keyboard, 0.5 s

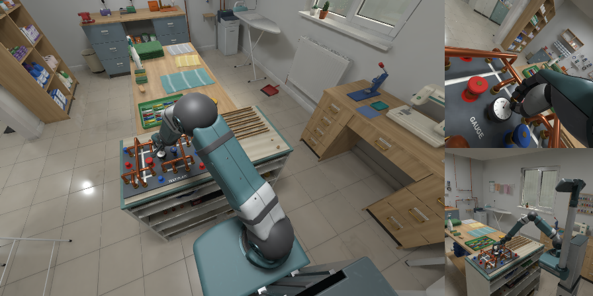R -328 701 560, -9 99 10, -67 -14 73, 10, tips 16 38 123, 24 62 125, 6 62 125. Base. Head -21 51. Camera 792, 0 78 62, 100 0 0

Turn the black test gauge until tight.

> d7 s20 z12 thumb 0 -4 1
